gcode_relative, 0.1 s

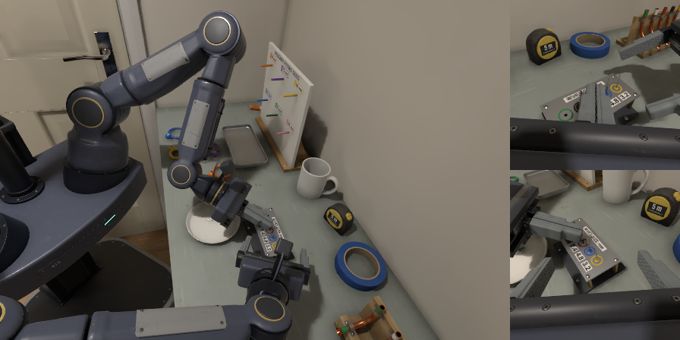R 575 162 70, -23 85 -47, 96 27 0, 110. L 528 218 64, 94 11 -32, 12 -99 0, 0. Camera 645 -166 591, -29 68 -67, 88 47 9

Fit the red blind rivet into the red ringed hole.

T2 G91 G1 X0.0 Y0.0 Z-2.6 A0.0 B0.0 C0.0 S3.0
